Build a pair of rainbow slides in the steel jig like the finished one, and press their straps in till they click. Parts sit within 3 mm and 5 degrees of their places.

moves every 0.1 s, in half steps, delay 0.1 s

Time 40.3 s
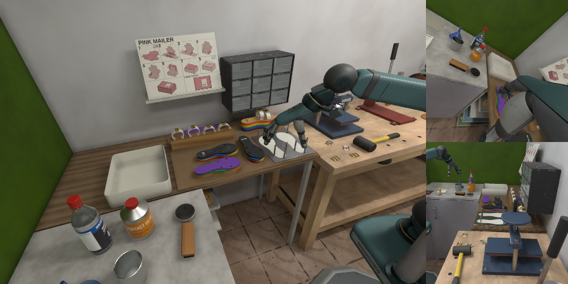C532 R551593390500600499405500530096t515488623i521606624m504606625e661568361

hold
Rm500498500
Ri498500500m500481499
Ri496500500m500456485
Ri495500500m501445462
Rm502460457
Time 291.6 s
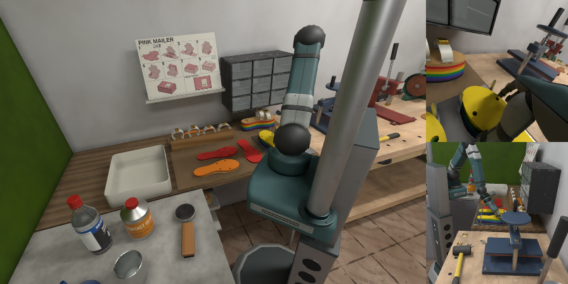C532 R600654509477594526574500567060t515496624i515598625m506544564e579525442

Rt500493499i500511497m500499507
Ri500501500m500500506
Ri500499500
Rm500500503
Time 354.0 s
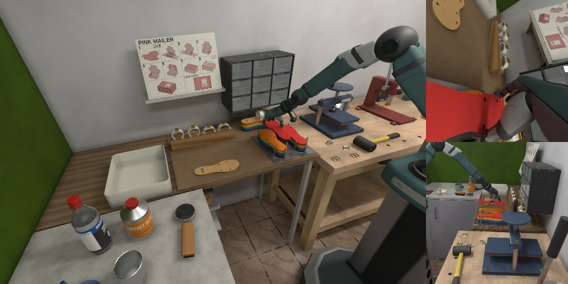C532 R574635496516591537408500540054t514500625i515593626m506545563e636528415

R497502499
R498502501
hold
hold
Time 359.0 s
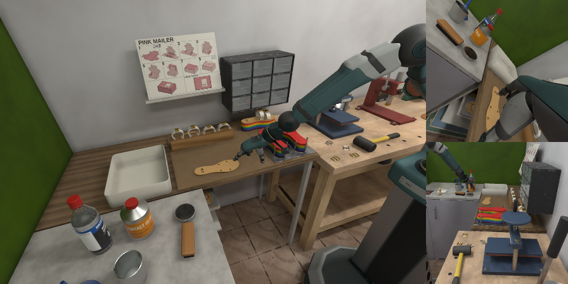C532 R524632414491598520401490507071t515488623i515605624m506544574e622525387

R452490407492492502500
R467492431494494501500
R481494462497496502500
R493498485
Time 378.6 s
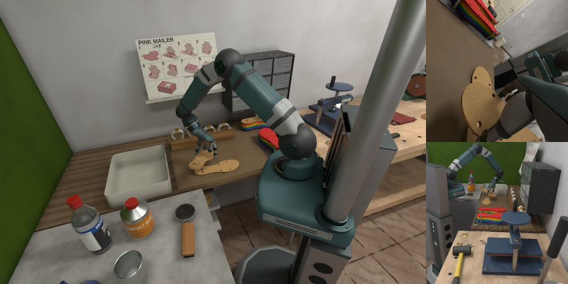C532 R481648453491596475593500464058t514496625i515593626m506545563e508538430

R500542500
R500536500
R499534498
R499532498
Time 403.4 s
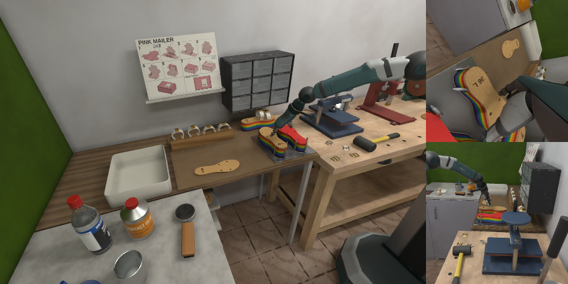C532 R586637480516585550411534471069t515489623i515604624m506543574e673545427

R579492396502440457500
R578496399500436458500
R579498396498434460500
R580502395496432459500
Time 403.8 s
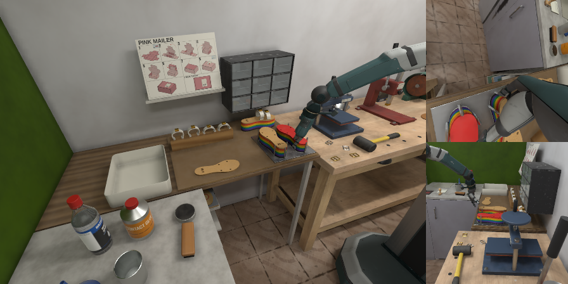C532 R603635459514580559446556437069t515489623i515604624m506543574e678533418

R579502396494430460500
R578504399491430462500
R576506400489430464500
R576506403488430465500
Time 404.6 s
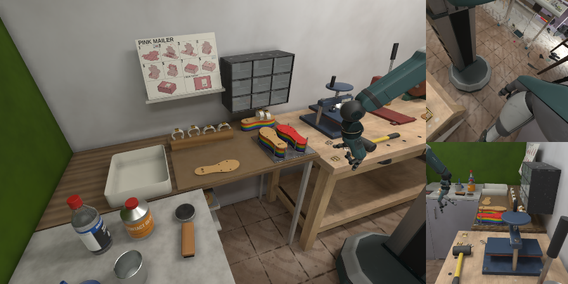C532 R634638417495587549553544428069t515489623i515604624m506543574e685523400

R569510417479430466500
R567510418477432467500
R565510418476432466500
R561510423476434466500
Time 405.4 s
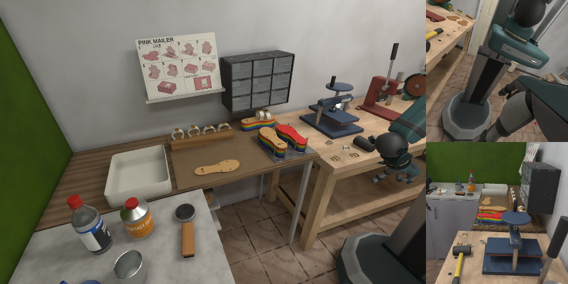C532 R656641387503598522599500487069t515489623i515604624m506543574e684524385

hold
hold
hold
hold
hold
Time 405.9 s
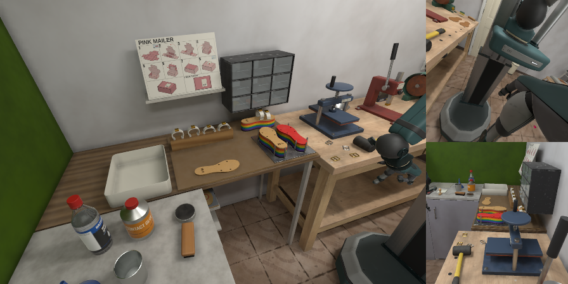C532 R656641387503598521599500487069t515489623i515604624m506543574e684524385

R499500498
hold
hold
hold
B503500500
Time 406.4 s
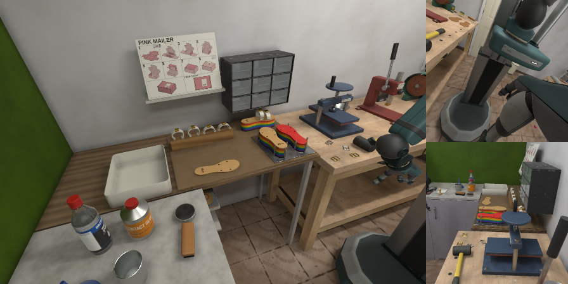C532 R656641387503598521599500488069t515489623i515604624m506543574e683524385

B510500499
B520500498
B532500497
B542500497
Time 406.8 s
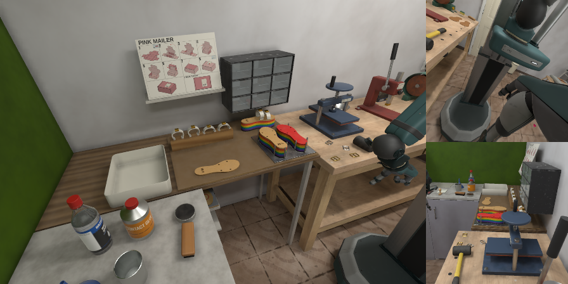C532 R649641385502598521599500487069t515489623i515604624m506543574e676524383

B550500496
B557500495
B563500495
B566500495
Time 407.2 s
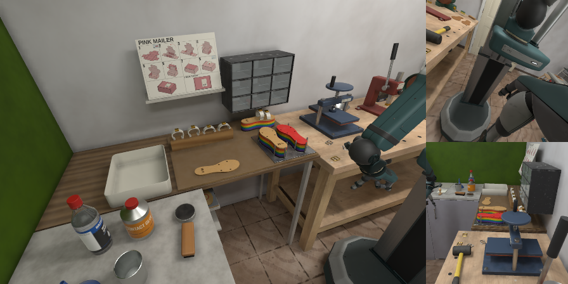C532 R626641380503598521599500486069t515489623i515604624m506543574e653524377

B568500494
B568499494
B566499494
B561500496
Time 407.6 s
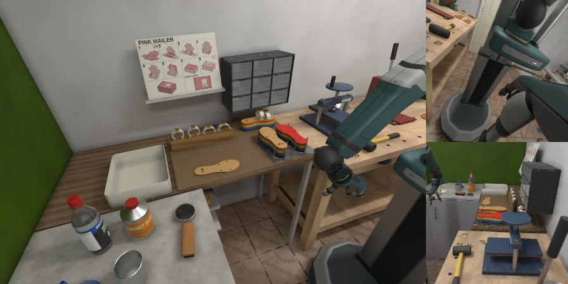C532 R597642374503598521599500484069t515489623i515604624m506543574e625524371

B555500498
B549500497
B540500496
B530500497
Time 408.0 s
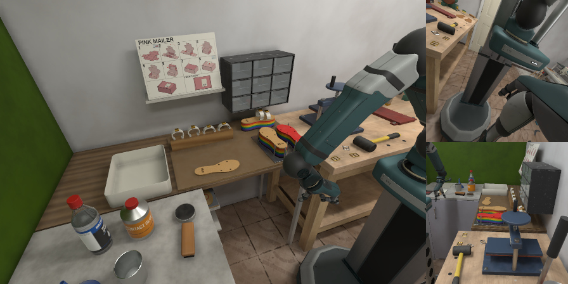C532 R576642369504598521599500483069t515489623i515604624m506543574e604524366

B519500498
R504498502 B509500499
B506500495
B512500486
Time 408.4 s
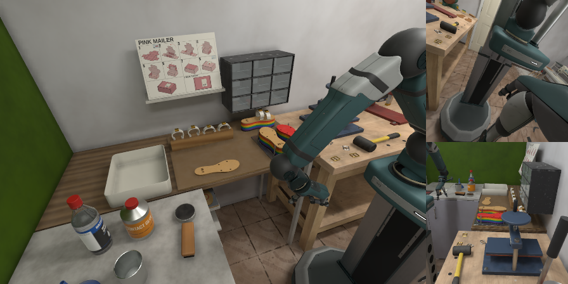C532 R571641369504598521598500482069t515489623i515604624m506543574e598524365

B522499473
B533499461
B542498451
B549497442
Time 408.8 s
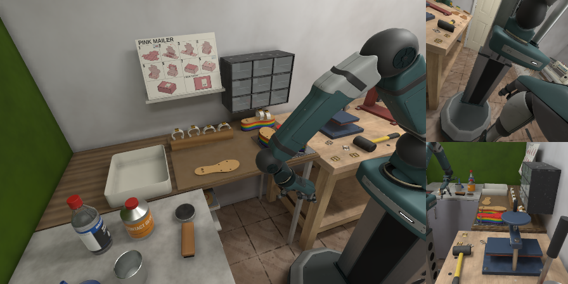C532 R559641377506598521596500472069t515489623i515604624m506543574e585524370

R497500503 B554497434
B560496430
B564496425
B566495422
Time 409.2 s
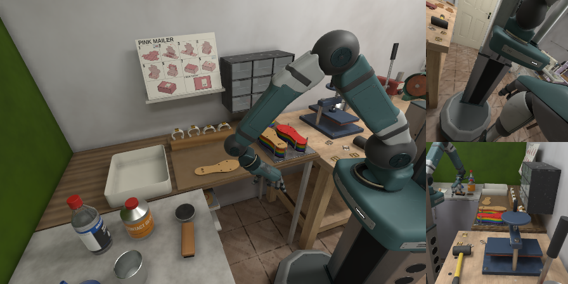C532 R536641396510598519588500452069t515489623i515604624m506543574e561524384

B566495421
R503500502 B565495422
B563495427
B559496431
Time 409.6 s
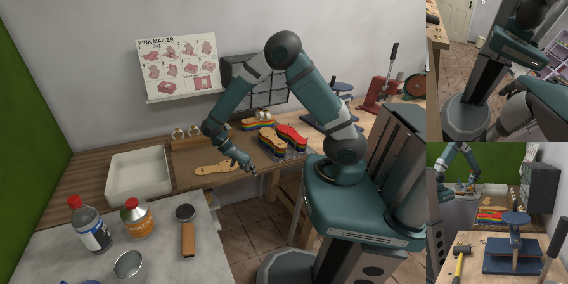C532 R517642422514598516574500433069t515489623i515604624m506543574e539524405

B553496438
B546497446
R502498499 B538498456
B530498466
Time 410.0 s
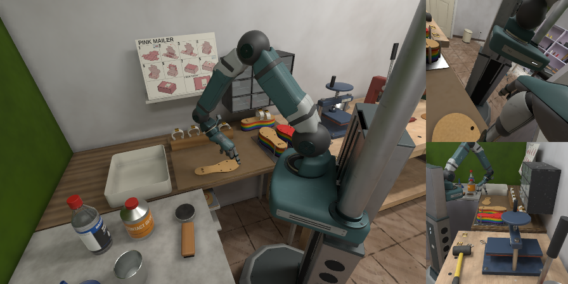C532 R507642444517598513562500422069t515489623i515604624m506543574e526524422

B521499476
R500500498 B511499489
hold
hold
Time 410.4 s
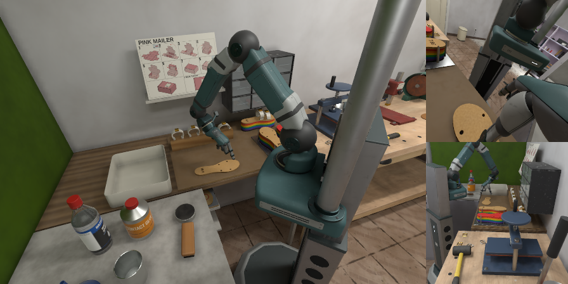C532 R504642449517598513559500419069t515489623i515604624m506543574e522524428

hold
hold
hold
hold
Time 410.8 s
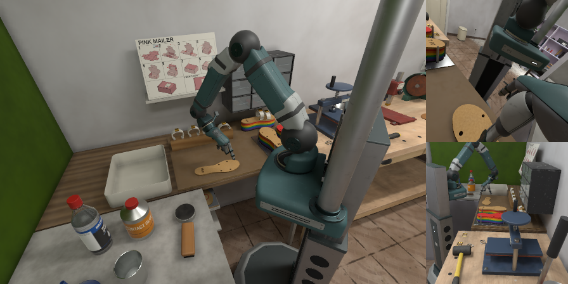C532 R505642449517598513559500419069t515489623i515604624m506543574e522524428

hold
hold
R500504500
R502524502
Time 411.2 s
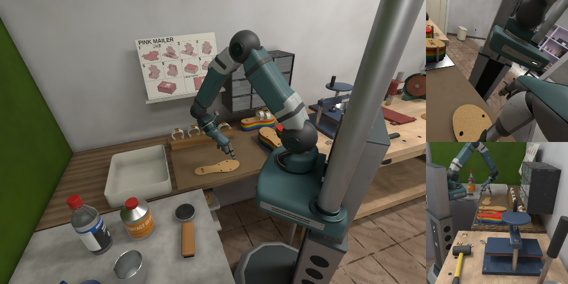C532 R505642449517598513559500419069t515489623i515604624m506543574e522524428

R505550507500502500500
R508576511500504500500
R508588513500504502500
R505574509
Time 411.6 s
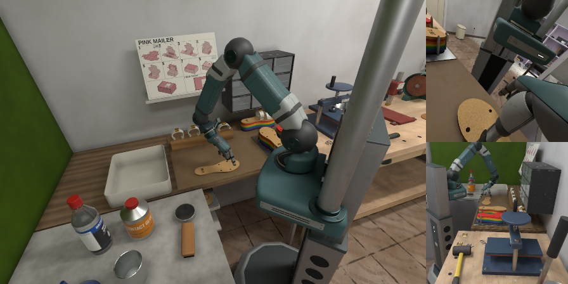C532 R506656451517598512557500418069t515489623i515604624m506543574e516532435

R502552502
R502530500
R500516500
R500506500
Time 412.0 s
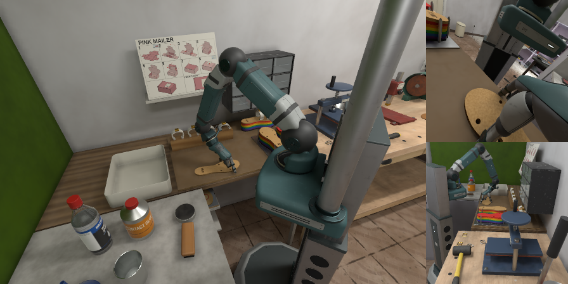C532 R507664452517598512557500418070t515489623i515604624m506543574e513537438

hold
Rt500513501i500488501
hold
Rt500512501i500491501
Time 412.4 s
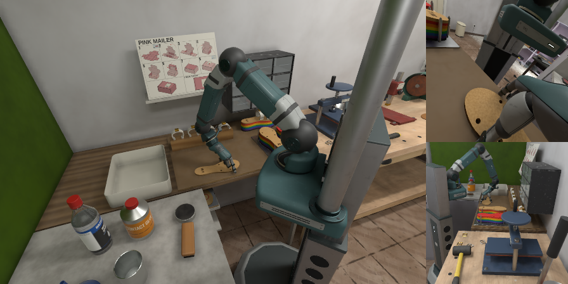C532 R507664451517598512557500418065t515492623i515601624m506543574e513537437

Rt500508501i500491501
Ri500491502
Rt500513502i500485503m500500498
Rt500520502i500478502m500500497
Rt500522502i501476502m500500497
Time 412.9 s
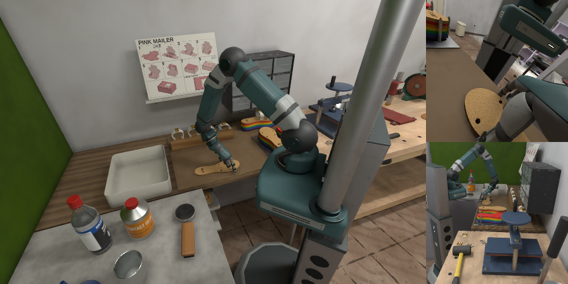C532 R507663451517598512557500418059t515496624i515597625m507543572e514537437

Rm500500497
Rm500500497
Rm500500497
hold
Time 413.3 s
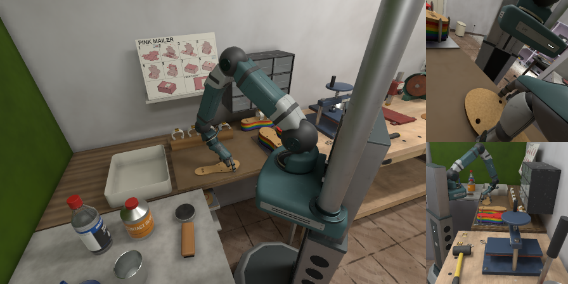C532 R507663451517598512557500418059t515496624i515597625m507544568e514537437

Rm500500497
R500506500
R500496500m500500497
R500484500
R500470500
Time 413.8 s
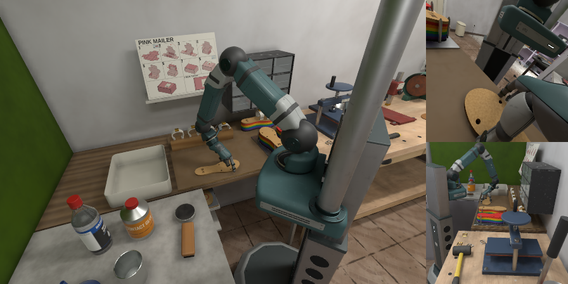C532 R507663452517598512557500418058t515497624i515596625m507544565e514536437

R500462498t501520501m500501498
R500460498
R505464505504508499500
R515468510512520498500
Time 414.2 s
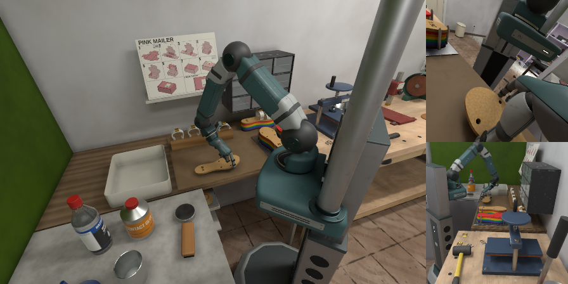C532 R507654452517598513555501416058t515497624i515596625m507545563e518531434

R524472516521530497500
R530480516523538497500
R530486518525540497500
R530488518525540497500
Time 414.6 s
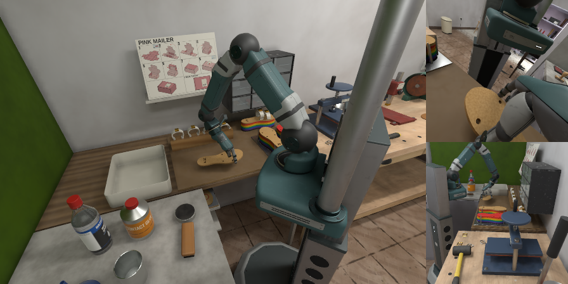C532 R513650455523595522535513407058t515497624i515596625m507545562e525525433

R530488518523542497500
R530490518523542497500
R527492520521542497500
R527490520521542497500
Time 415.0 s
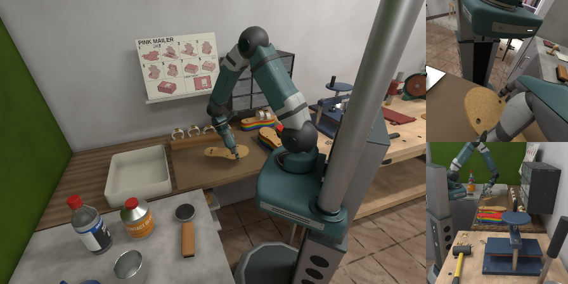C532 R519647460532590529506529404058t515497624i515596625m507545562e532521432

R527490520521544497500
R528492518519544497500
R528492518518542499500t502520501i500480501
R525492520518542499500
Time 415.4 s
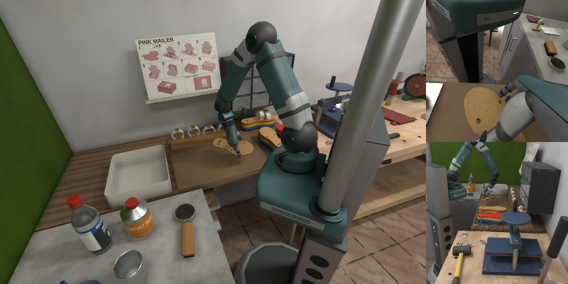C532 R526645464544585529477542412058t515497624i515596625m507545562e538519432

R527492520518544499500
R527492520516544498500
R525492520516544498500
R525490522516544498500
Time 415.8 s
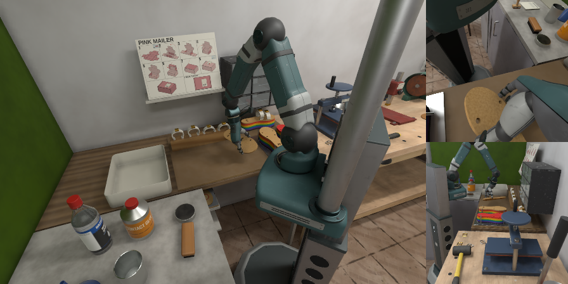C532 R532643468553581524451552430058t516497624i514596625m507545562e544517431

R525490522516544500500
R527492522516546500500
R527492520514546500500
R527492520514544500500
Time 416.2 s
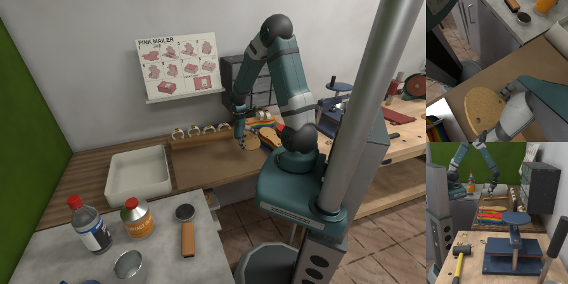C532 R539641473560579513432559457058t516497624i514596625m507545562e549515430

R527492520514544502500t500520501
R527492522514546502500
R527492522514546502500
R527492522514544502500
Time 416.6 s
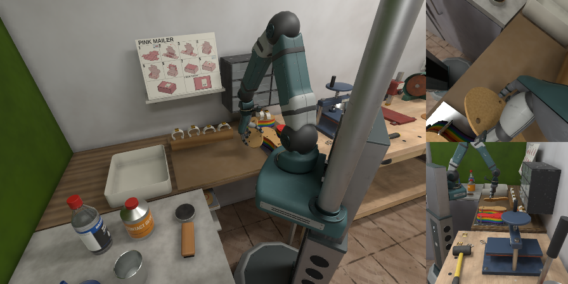C532 R545640477562579501422561489058t516497624i514596625m507545562e553514429

R529490522514544502500
R529490522514546504500
R531492521514546504500
R531492521514544504500t499520501i502480501
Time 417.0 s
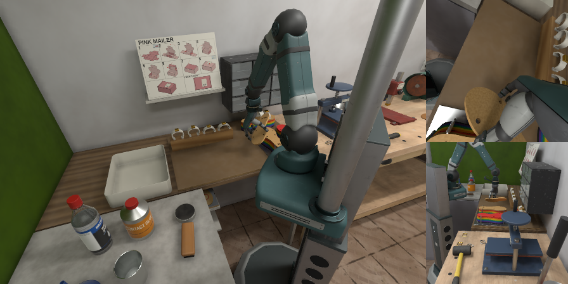C532 R551638481558581488422559522058t516497624i514596625m507545562e557512427

R531492523514544504500
R531490523511546506500
R533490521513546506500
R535492521513544506500
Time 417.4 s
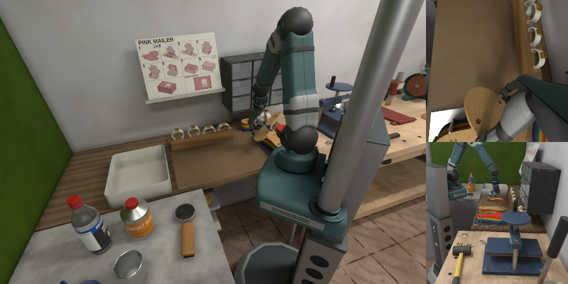C532 R557636486549584477433553552058t515497624i516596625m507545562e561511425

R536492519513544506500
R535490521513544506500
R535490521515544508500
R535490521515544508500
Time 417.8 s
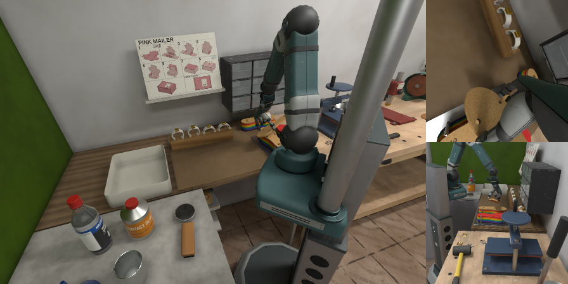C532 R564635490536589471452544576058t515497624i516596625m507545562e564511424

R536492519515544508500
R538492519515544508500
R538490519515544510500
R538490519515544510500t502520501i500480501
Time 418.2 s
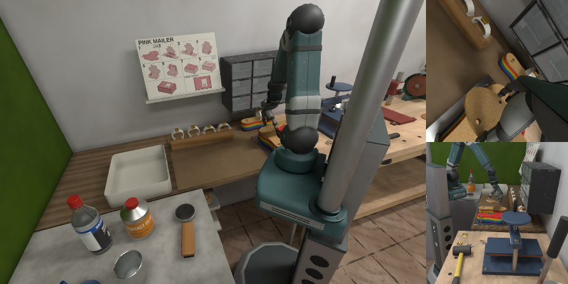C532 R570633494520594472478532592058t515497624i516596625m507545562e566510422

R538490519515542510500
R538492519517542510500
R540492518516542512500
R540492518518542513500
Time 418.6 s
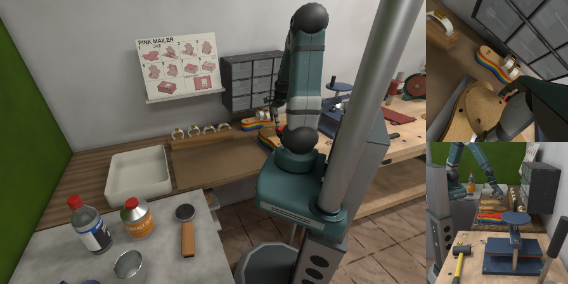C532 R577631499503598480507520598058t516497624i515596625m507545562e568510421

R538490518518542513500
R538490518518542515500
R540492518518540515500
R540492518520540515500
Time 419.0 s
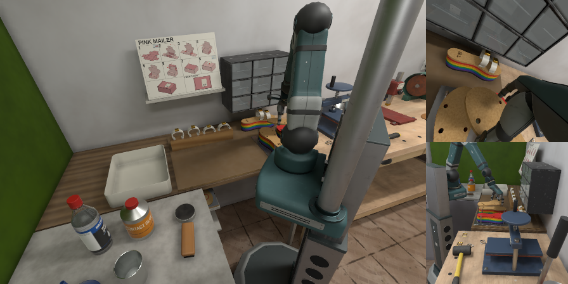C532 R584629503488599494535510593058t516497624i515596625m507545562e570510420

R540492518522540515500
R538492516522538515500
R538492516522538517500
R540494518522538517500
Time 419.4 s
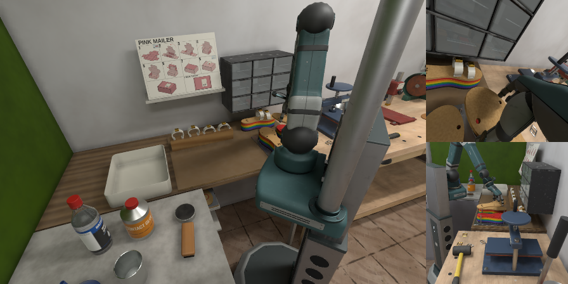C532 R592627508478596514560502580058t516497624i515596625m507545562e572510421

R536494515520532517500
R529494512516524512500t499520501
R517496506511516508500
R508500501
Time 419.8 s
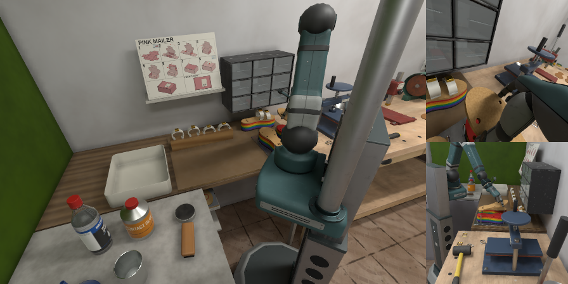C532 R598626512472591532576500565058t515497624i515596625m507545562e574511422

hold
hold
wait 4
R500498498t501520501
hold
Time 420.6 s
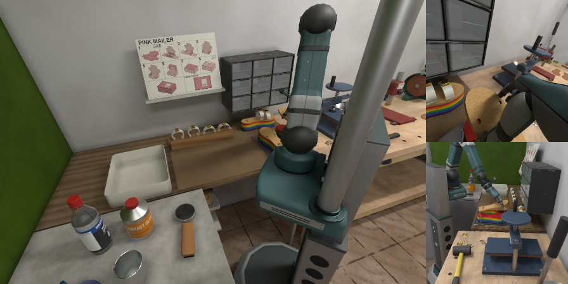C532 R599626512472590534577500564058t515497624i515596625m507545562e574511422

hold
hold
R502504498500502500500
R503510494
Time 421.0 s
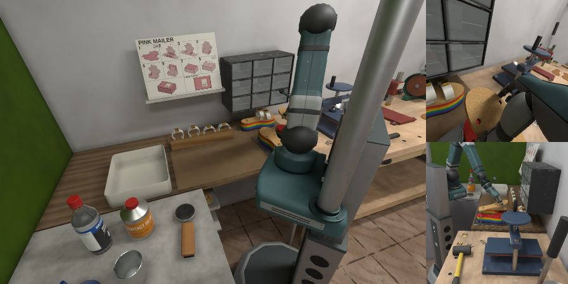C532 R599626512472590534577500564058t515497624i515596625m507545562e574511422

R505516493
R505520493500502500500
R503524496
R500530498
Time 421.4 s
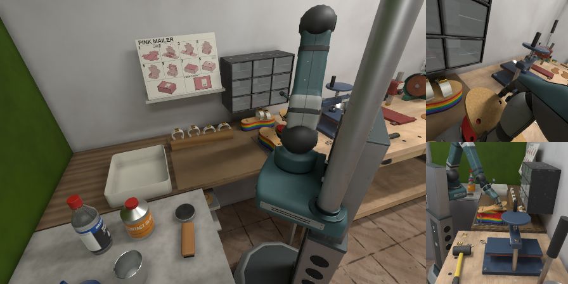C532 R599630510473590534578500563058t515497624i515596625m507545562e575512425

R500532500
R500534500
R499542504502502502500
R497550506t502520501
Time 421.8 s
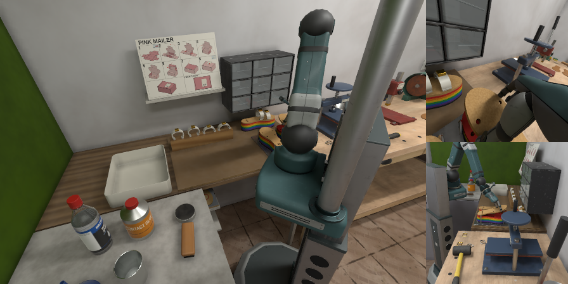C532 R599638511472590535578500562058t515497624i515596625m507545562e578515432

R497550504502502502500
R498544502
R498530500
R500516500502500500500t501515501i501485501
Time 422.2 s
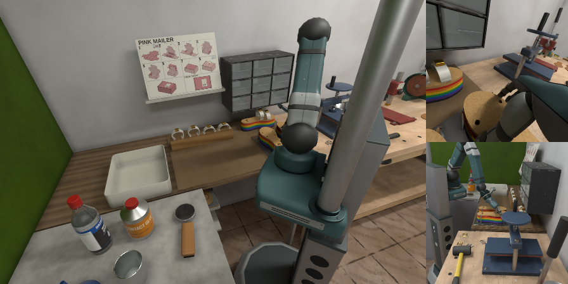C532 R599647511472589536579500562058t515497624i515596625m507545562e581521440

Rt500505501i500495501
R500502500t500499500i500501500
Rt500497500i500503500
Rt500495500i500504500
Rt500492499i501508499m500499505
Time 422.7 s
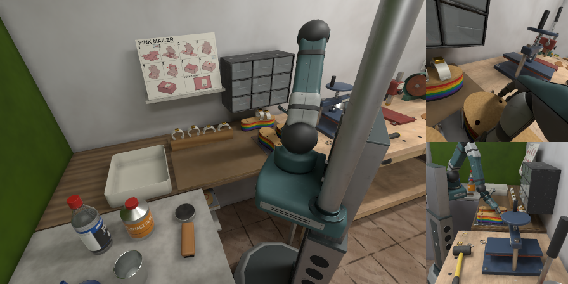C532 R599648511472589536579500562063t515494624i515599625m507545562e581521441

Rt500496499i501505499m500498507
Rm500498507
Rm500500506
Rm500501505
